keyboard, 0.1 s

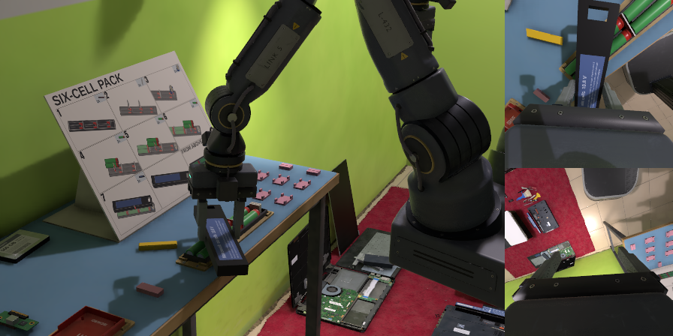R 357 392 1629, 0 100 0, -70 0 -72, 110. L -59 579 1145, -8 100 -3, 96 8 25, 50. Base. Camera 637, 0 37 93, 100 0 0

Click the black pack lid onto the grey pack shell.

L> d5 w18 e8 j1 x10
